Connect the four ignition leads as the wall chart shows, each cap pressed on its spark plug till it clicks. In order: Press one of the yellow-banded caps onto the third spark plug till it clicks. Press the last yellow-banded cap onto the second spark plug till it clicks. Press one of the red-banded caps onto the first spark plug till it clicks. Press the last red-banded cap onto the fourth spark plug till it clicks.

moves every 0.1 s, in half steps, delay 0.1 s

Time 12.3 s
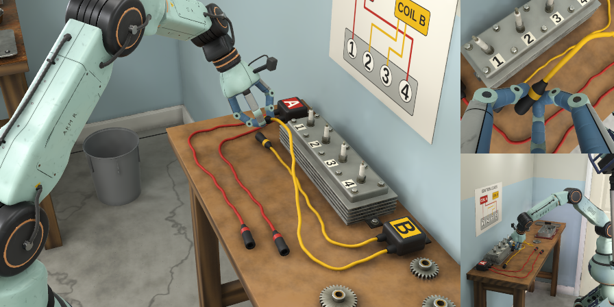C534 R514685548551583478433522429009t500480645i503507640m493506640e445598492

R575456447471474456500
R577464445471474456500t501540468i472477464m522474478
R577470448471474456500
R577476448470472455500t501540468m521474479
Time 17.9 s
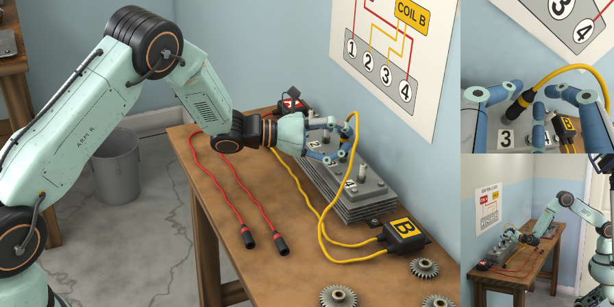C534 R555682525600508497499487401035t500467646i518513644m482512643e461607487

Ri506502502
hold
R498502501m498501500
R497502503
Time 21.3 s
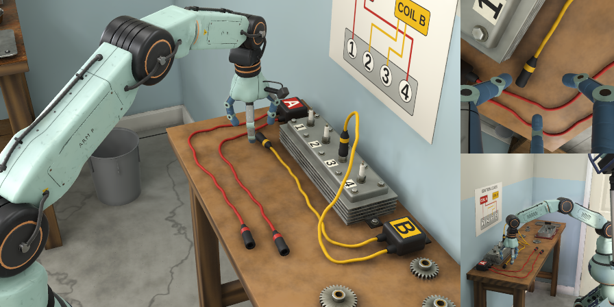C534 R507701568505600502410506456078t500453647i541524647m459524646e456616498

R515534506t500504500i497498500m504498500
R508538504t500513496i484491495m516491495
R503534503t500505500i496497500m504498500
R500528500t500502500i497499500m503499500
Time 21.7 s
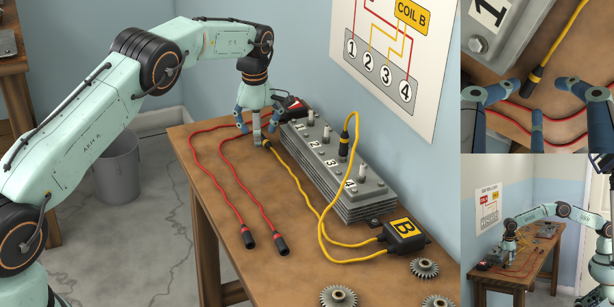C534 R511707569504600503410505456053t500466646i530517646m470517646e458622500

R500520500t500516495i481489492m519489492
R496510498t500499501i501501501m499500501
R489502496
R493490498498496501500t500490503i511506504m489506504
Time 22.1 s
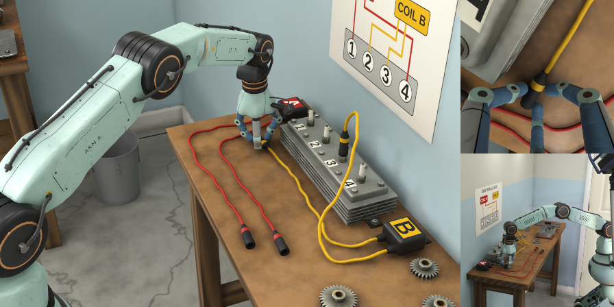C534 R510712569504600503410505456024t500477644i516509643m483510643e459624500

R497478500498490504500t500496501
R496470501497486505500t500499500m498501500
R490466501497484505500t500501500
R486472499498486504500
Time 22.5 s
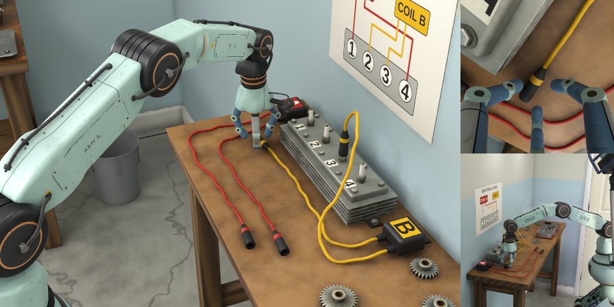C534 R509708569502600502413503451046t500468647i526515646m473515647e458622500

R486482499498490504500
R492492499
hold
hold
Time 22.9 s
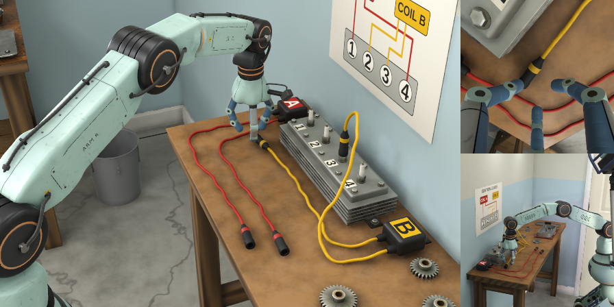C534 R506703569499600500417500444046t500469647i527515647m473515646e458621500

R509500495499504498500
R519502492499510498500
R519516492500514500500
R515530493500516500500
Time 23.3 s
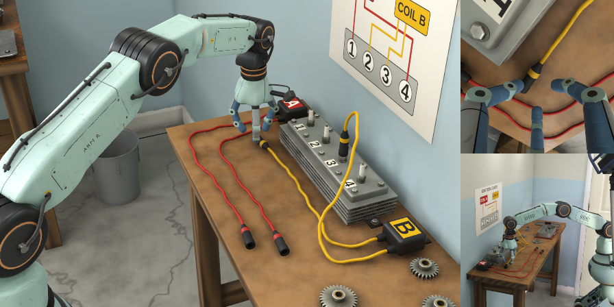C534 R509705567500600500414500450046t500469647i527515647m473515646e459622500

R509534495
R504532499t500505500i496498500m504498500
R500524500
R500516500t500506500i496498500m504498500
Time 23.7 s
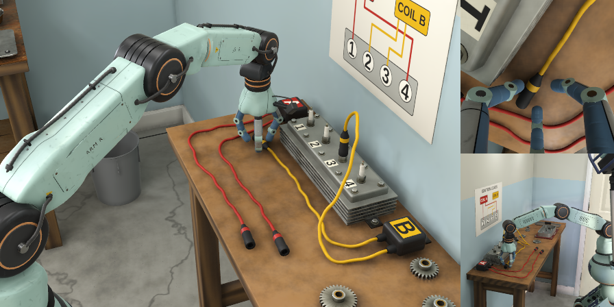C534 R510711567500600500412500453042t500471647i525515647m474515646e460625500

R500508500t500505500i496498500m504498500
Rt500501500i499499500m501500500
Rt500511495i486492494m513492494
Rt500527486i468481479m532482479
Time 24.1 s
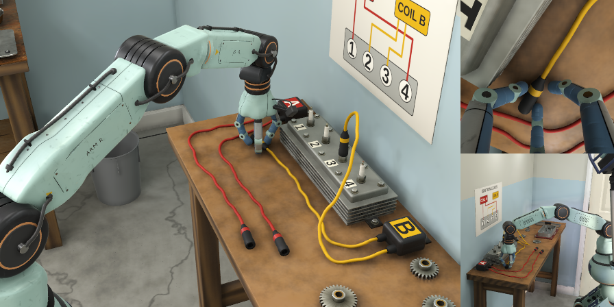C534 R510712567500600500412500453034t500476647i522513646m478513646e460626500

Rt500538473i457475459m543475459
Rt500538471i462475460m536477463
Rt500539470i469478467m528478470
Ri470479470m528479472
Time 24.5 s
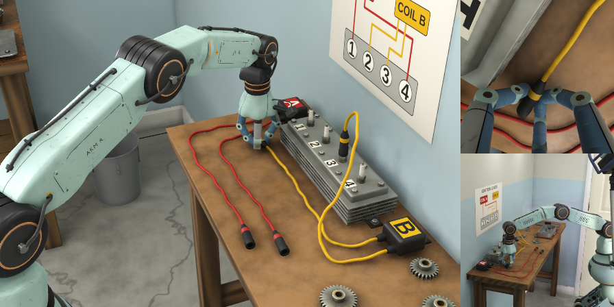C534 R510712567500600500412500453009t500480645i506507638m496508637e460626500

hold
Ri470479469
Ri470478467m528478470
hold
R502488499499500496500
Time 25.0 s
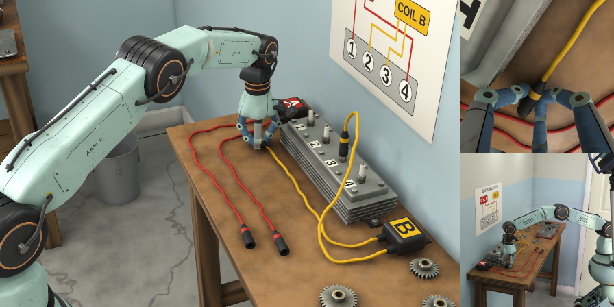C534 R510712567500600500412500453009t500480645i506507639m496508638e460626500

R503466497496496493500
R506444495489490483500
R511432488480482467500
R520428483475476458500
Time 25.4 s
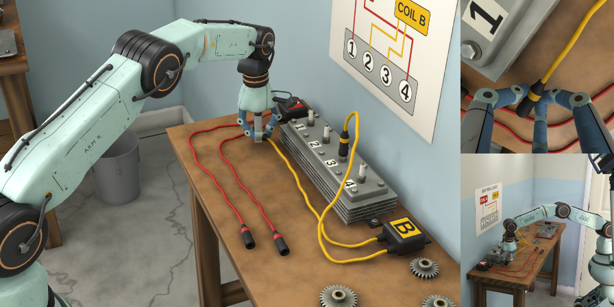C534 R511706566507600496414504450008t500480645i505507639m498508638e458622500

R526428478473474455500
R534434472473474455500
R538438468473474455500
R541444465473474455500
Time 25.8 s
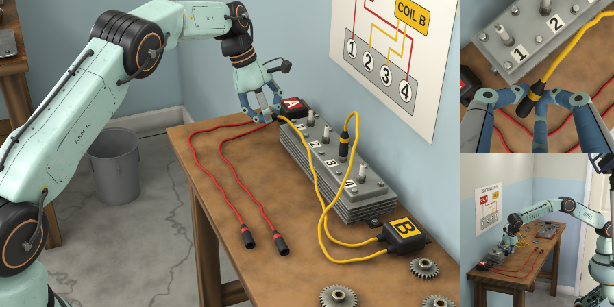C534 R518690561539590482428518433008t500480645i505507639m498508638e450612500

R546448464471474454500
R550454463471474454500
R550460463473474455500
R551468465471474454500
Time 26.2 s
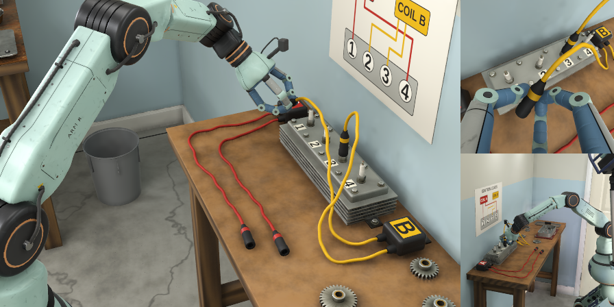C534 R528678553570568477450523417008t500480645i505507639m498508638e447604496

R550476466471474454500
R548484470473474455500
R545492475473474455500
R538502483474476457500
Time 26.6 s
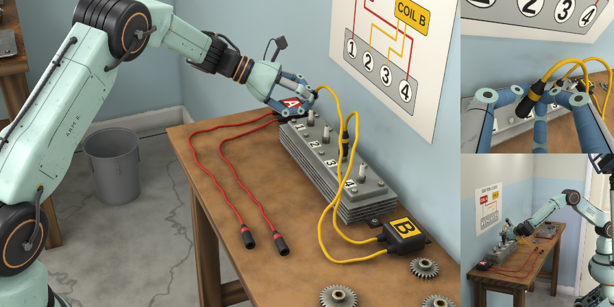C534 R540672546591537482474517405008t500480645i504507639m498508638e448602493

R532510489476478460500
R525514495480480467500
R516512500484484474500
R507508502491490484500
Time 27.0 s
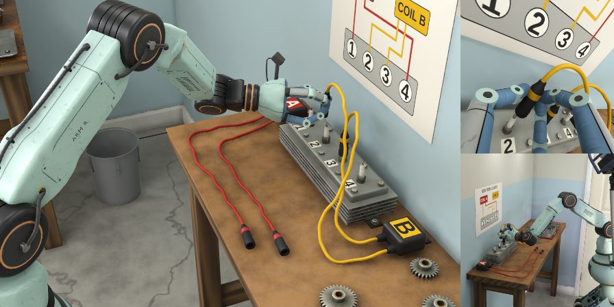C534 R547673543600507494494504400008t500480645i504507639m498507638e453607494

R503504500496496493500
Ri471479469
hold
R500500500
R501504502497500500500
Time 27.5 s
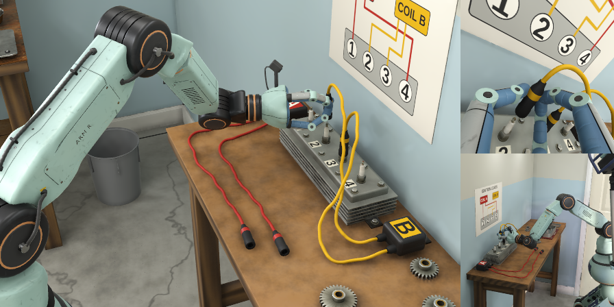C534 R548673544600500499499501400008t500480645i504507639m498508638e455610495

R503510503494500502500
R505514503495500504500
R504518502
R501522502498500501500
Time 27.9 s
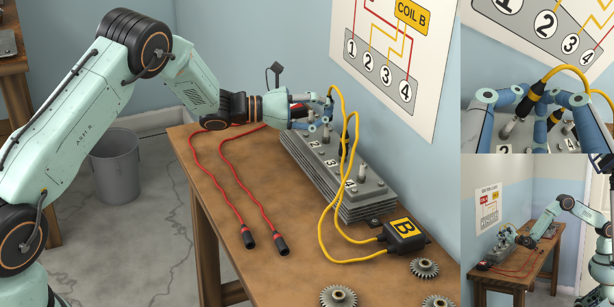C534 R549675544600501499499498400008t500480645i504507639m498508638e455611495

R501522502
R500522500
R500522500
R500524500
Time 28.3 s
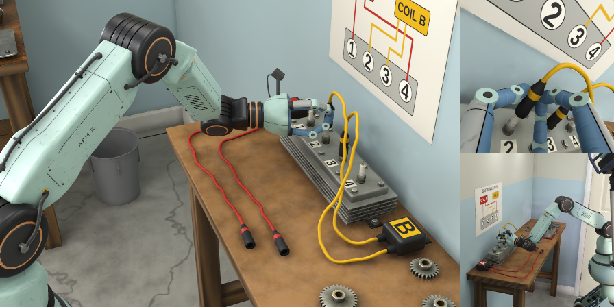C534 R549680544600502499499498400008t500480645i504507639m498508638e456614496

R500524500
R500524500
R500530500
R502530499t500539471
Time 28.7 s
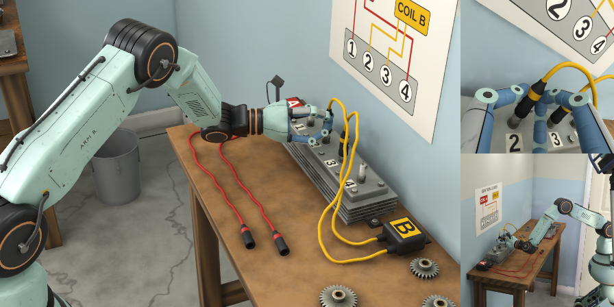C534 R549684544600501498498498400008t500480645i504507639m498508638e457617498

R502536499
R502540499i470479468
R502534499
R503534497
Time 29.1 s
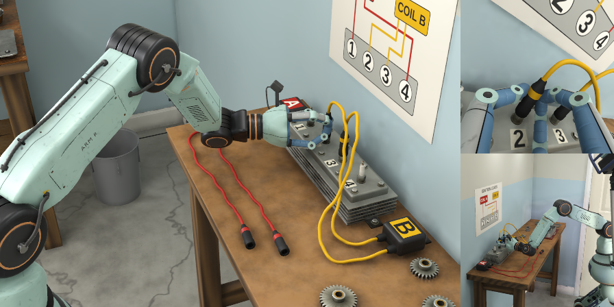C534 R549687544600500499499499400008t500480645i506506639m498507638e458619499

Rm525479469
hold
hold
R503520497i467480467
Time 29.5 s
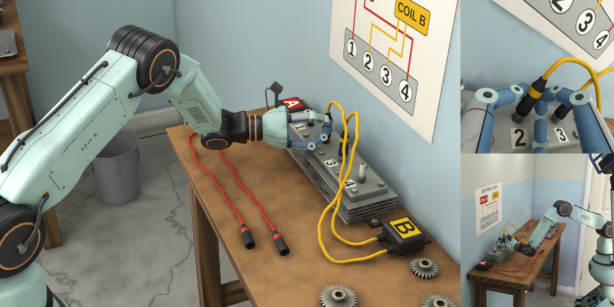C534 R549687544600500499499499400009t500480645i508506639m499507638e458620499

R503508497t500538473i468481470m523480473
R503500497t500534478i473483477m519483480
R503494497t500525487i482488487m513488488
R503486497t500509497i494495497m505495497
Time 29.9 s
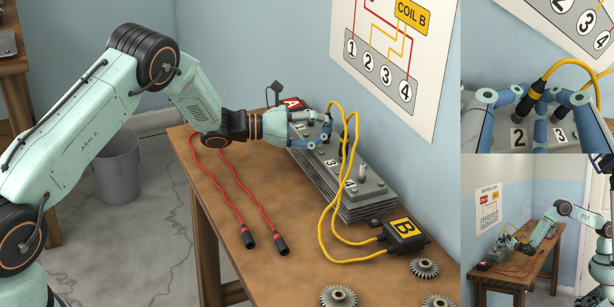C534 R549687544600501499499498400008t500480645i507506639m499507638e458619498

R505480496t500499500i502500501m499500500
R503472495t500497499i504501501m498501500
R502472496t500496499i506502501m497502500
R499486498t500491500i512506504m485506505
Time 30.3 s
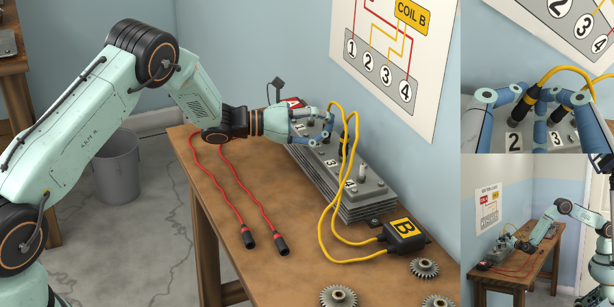C534 R549683544600502499499498400012t500477646i509506640m497508639e457616497

Rt500490500i513507505m482507506
R500500500t500495501i513506505m482506506
Rt500500501i509504503m488503504
R496500498501500502500m493502502
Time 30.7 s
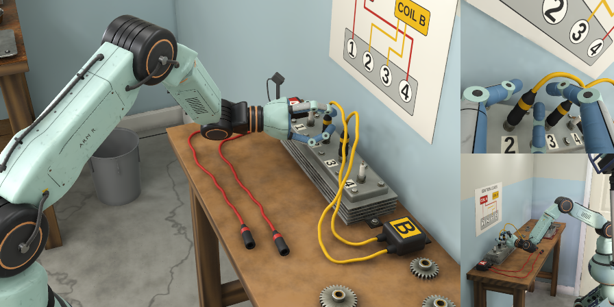C534 R549682544600502499499497400038t500467646i521513645m481514644e457615497

R476496497504500505500i503502501m496501501
R454490495511500509500
R436486483533508517500
R431484474555518524500m499500500
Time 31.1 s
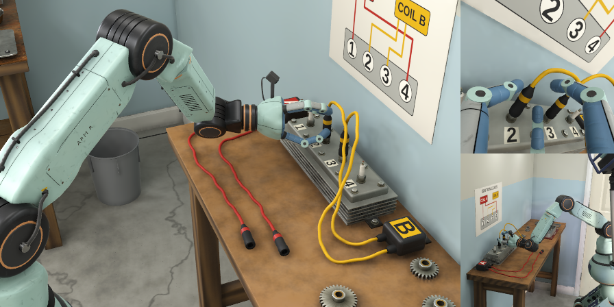C534 R544681543600505499499501400044t500469647i526515647m474515646e454610496

R440486469567526527500
R449490467569532526500
R456494464569538523500
R459494461569542523500
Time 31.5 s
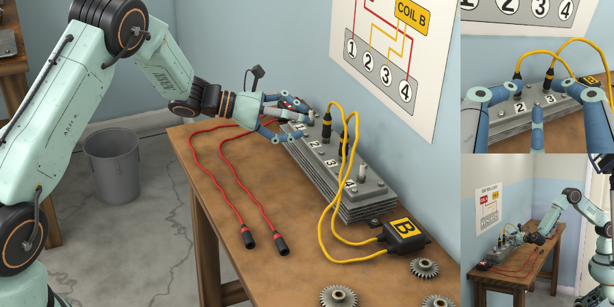C534 R531678536596525489479543412045t500469647i526515647m474516646e446598491

R464496457566544520500
R467496455565546518500
R470498455563548515500
R471500454561552514500
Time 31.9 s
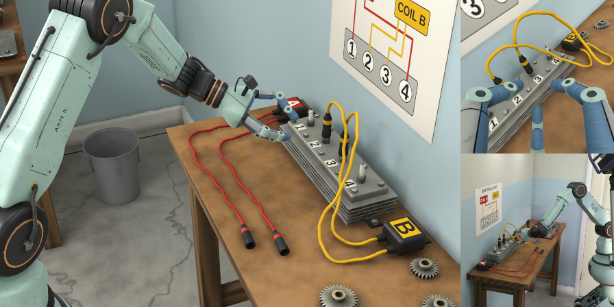C534 R522678527586547479449573454045t500469647i526515647m474516646e442589484

R474502454558554513500
R476502453556556513500
R477504451554558512500
R481506453553560510500
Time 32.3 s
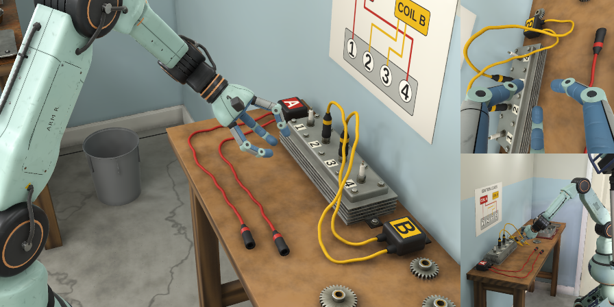C534 R516679517571565472436575512045t500469647i526515647m474516646e440583476

R483506455549562508500
R484508453546564508500
R484510453545566509500
R487510456543568508500
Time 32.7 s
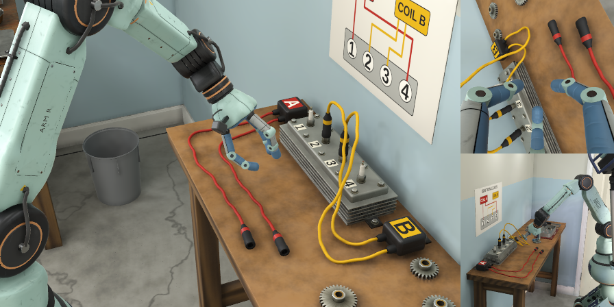C534 R511681506553579471451557566045t500469647i526515647m474516646e439578468

R488512458542570506500
R489514459539570506500
R491516461535570507500
R492518462534572506500
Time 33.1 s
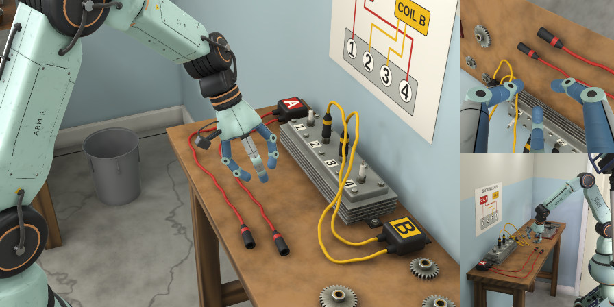C534 R507684497535590475492529595045t500469647i526515647m474516646e439576461

R492520465532572507500
R493520467529572507500
R495520470528574508500
R495524473526576506500
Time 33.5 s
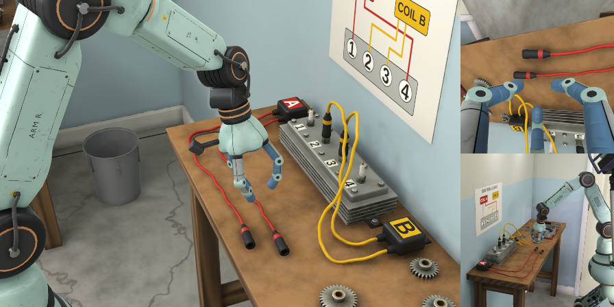C534 R505689489518597484550505587045t500469647i526515647m474516646e440575456

R495526475525576508500
R496526477523574509500
R499526483521568509500
R500528487515560508500
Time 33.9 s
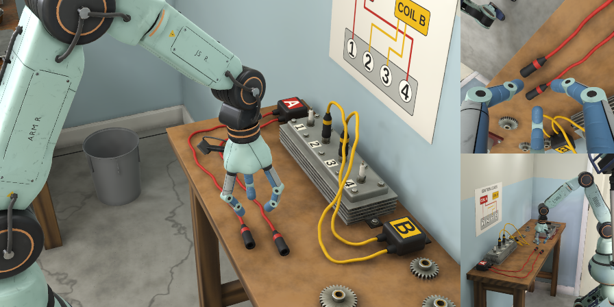C534 R504693485507600494585497552045t500469647i526515647m474516646e443575454

R498530491509542508500
R499532493504524507500
R500520497501510504500
hold
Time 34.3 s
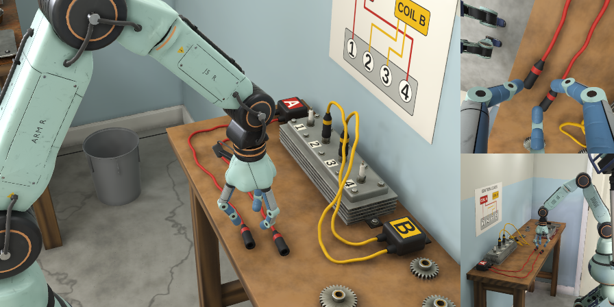C534 R503700483500600500598500521045t500469647i526515647m474516646e447578454

hold
hold
hold
R495508507
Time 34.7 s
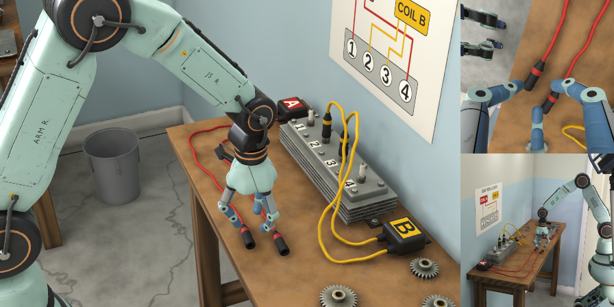C534 R503701483500600500598500519045t500469647i526515647m474516646e448578454

R492516512500498500500
R491528511
R495538507499498498500
R498538504
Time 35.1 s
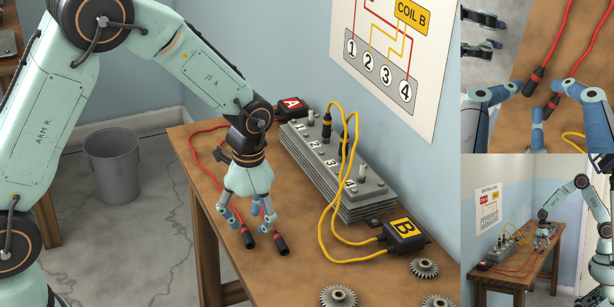C534 R502704485500600500598500520045t500469647i526515647m474516646e449579455

R500534503500498500500t500506500i496497500m504498500
R498524501
R500516500t500506500i495497500
Rt500504500i496498500m504498500
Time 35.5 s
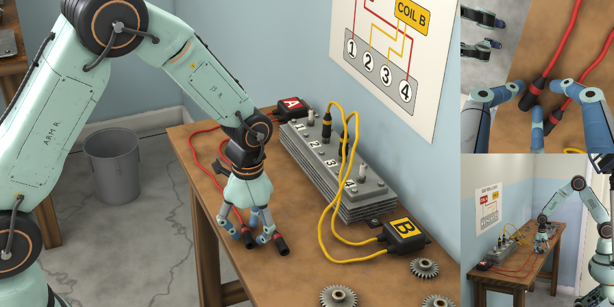C534 R502711485500600500598500522039t500474647i524514647m476514646e453582458

Rt500502500i499499500m500499500
Rt500518492i479488488m521488489
Rt500534480i462478470m538478471
Rt500540469i456475454m544474455
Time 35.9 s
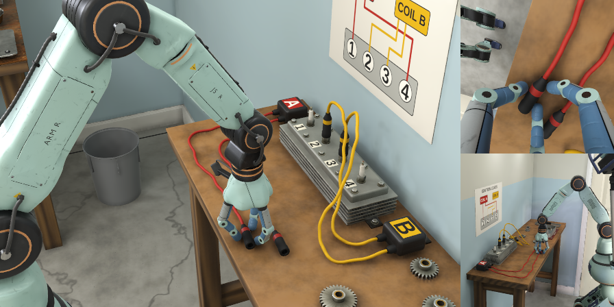C534 R501712485500600500598500521027t500479646i518511645m481511645e453583458

Rt500539469i465474463m530478469
Rt500540470i469478468m528479471
Ri470478468m528479472
R500500500
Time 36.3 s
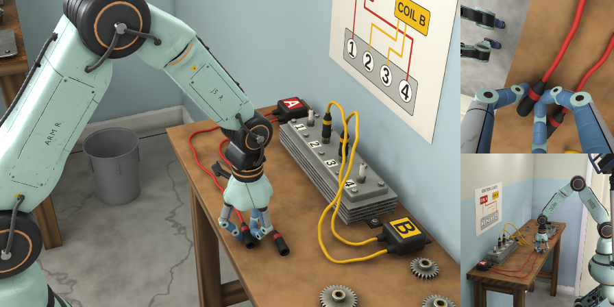C534 R501712485500600500598500521009t500481645i505508639m496508638e453583458

Ri470477466
hold
R501490502503502497500
R501472504506506492500
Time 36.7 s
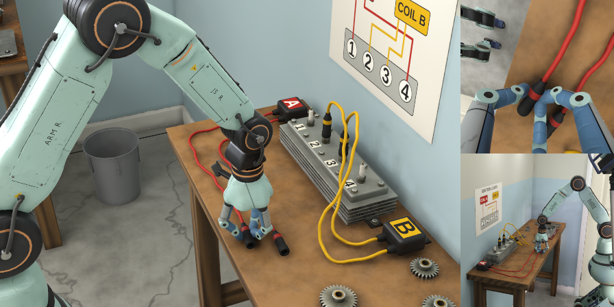C534 R501712485500600500598500521009t500481645i506508639m496508638e453583458

R503456510513514484500
R508446522522522476500
R514442535531528471500
R520440551537532469500
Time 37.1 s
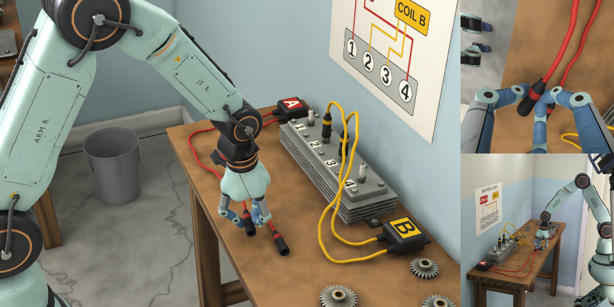C534 R503704488512599509599487511009t500481645i506508639m496508638e446577454

R526442562538532471500
R531444571538528471500
R532450575538526473500i469477464m527478471
R533454582537524476500
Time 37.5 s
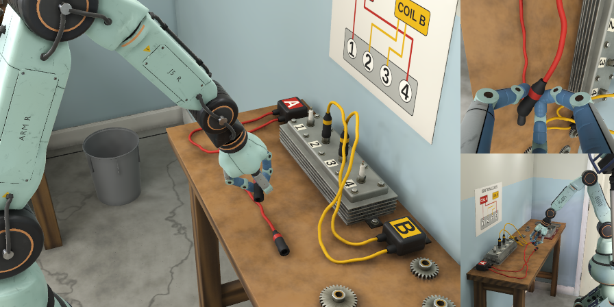C534 R509691501538588529592466482009t500481645i506508639m496508638e437572451

R535458585536522477500
R537460587534522479500
R537464587536522480500
R538468588537520482500i469478466
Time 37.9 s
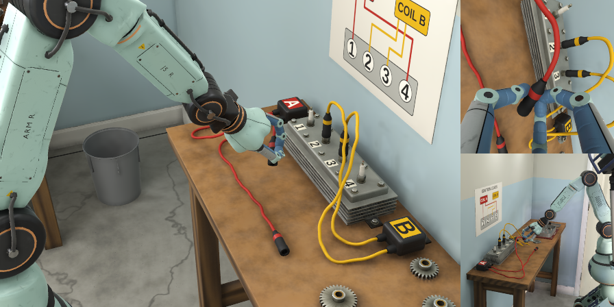C534 R518682519557571541581460457009t500481645i506508639m496508638e437573455

R539474590537520482500
R542476590539522481500
R544480589540524482500
R544486589541526481500
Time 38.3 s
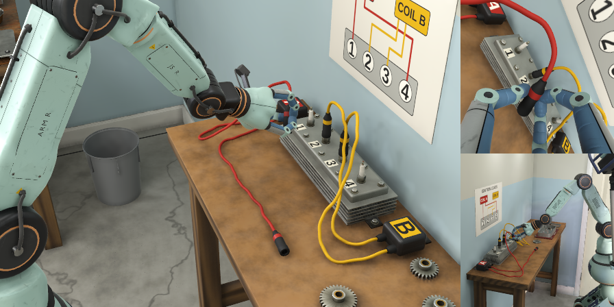C534 R527675538573550547566464434009t500481645i506508639m496508638e443579465

R542492587544530478500
R541500580546530477500
R536506564543530477500
R530512548539530478500
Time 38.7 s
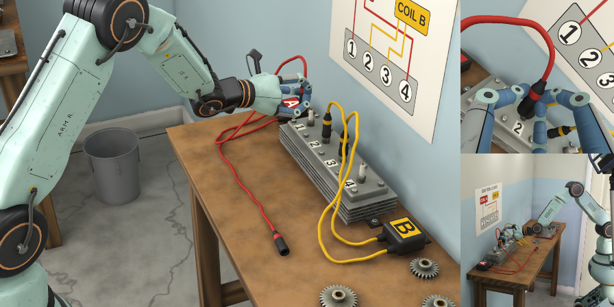C534 R537671555588524541546480413009t500481645i506508639m496508638e450592481

R520516530533524483500
R511516517525518487500
R506510508515512490500
hold
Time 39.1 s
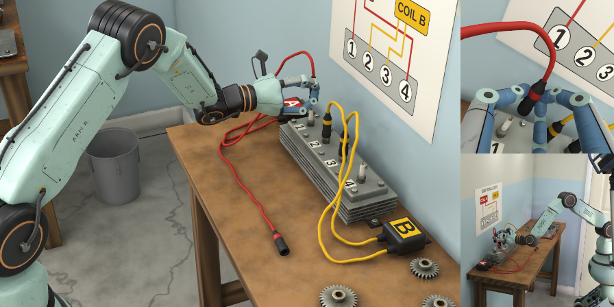C534 R543673562596503527527498404009t500481645i506508639m496508638e453608494

hold
hold
hold
R500502500
R500506503501500507500
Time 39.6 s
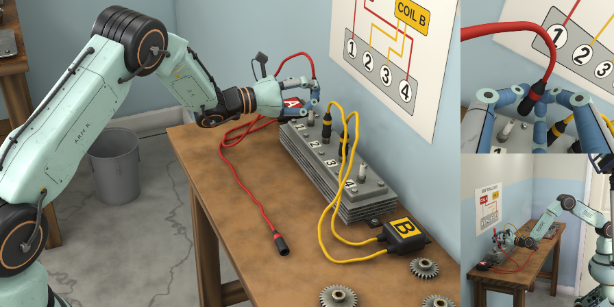C534 R543674563597500525525500403009t500481645i506508639m496508638e453610496

R500512506499500514500
R498516507500500513500
R498520504499500508500m526478472
R500522503
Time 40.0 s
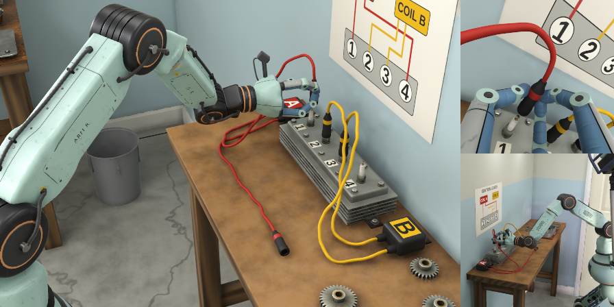C534 R543676563597507525525501403009t500481645i506508639m496508638e453609496

R500522500
R500522500501500502500
R500524500
R500524500
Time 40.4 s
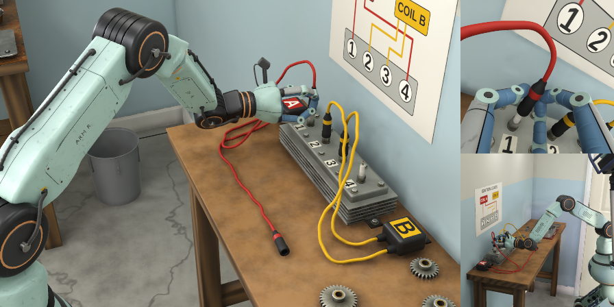C534 R543681564596509525525502403009t500481645i506508639m496508638e453612497

R500524500
R500530500
R501532502
R503534500
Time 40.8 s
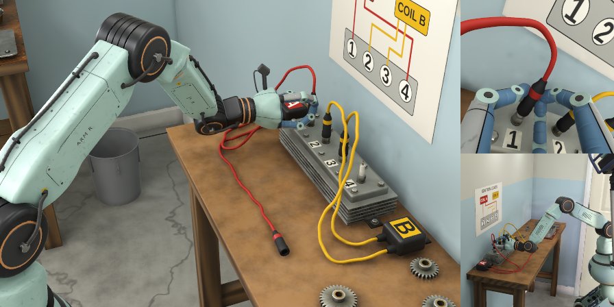C534 R542685564597508525525502403009t500481645i506508639m496508638e454614499

R503540500m527478470
R503546500
R503546500
R503534500
